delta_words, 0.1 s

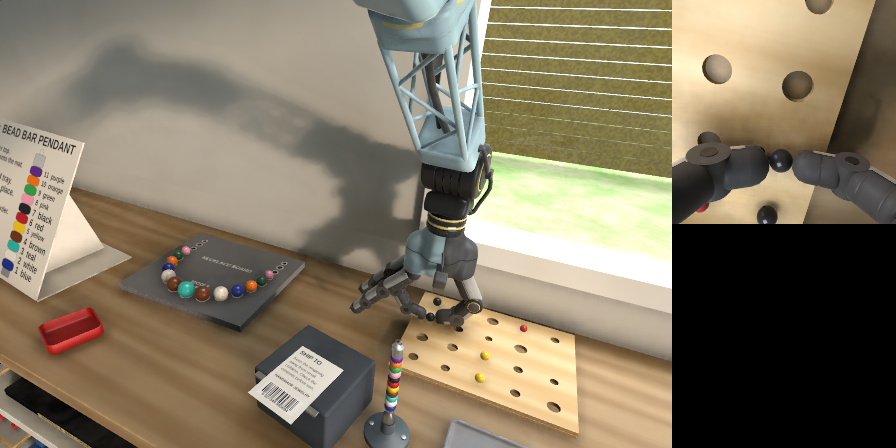R 180 463 574, -1 100 0, -96 -1 29, 14, tips 0 -22 159, 30 124 157, 0 16 160, -30 125 157. Camera 480, 2 44 90, 100 -3 0

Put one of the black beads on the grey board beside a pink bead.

R right 0 tipaway 0 close 9t500505499i500500500m500495499r500499500
